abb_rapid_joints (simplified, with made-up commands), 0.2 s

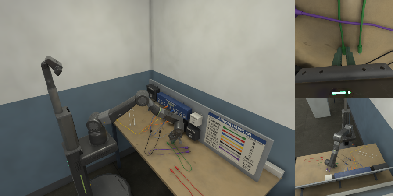R joints 34 69 50 22 70 -118, 597 -337 17, 9 37 -93, -97 25 1, 10. Torso joints 545. Base. Camera -244 -1195 1053, 50 74 -45, 82 -57 -3
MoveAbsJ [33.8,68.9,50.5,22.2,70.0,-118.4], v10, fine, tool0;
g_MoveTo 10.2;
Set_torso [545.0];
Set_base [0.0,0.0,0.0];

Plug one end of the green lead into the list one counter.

MoveAbsJ [33.7,68.1,50.7,22.2,70.6,-118.1], v50, fine, tool0;
g_MoveTo 0.2;
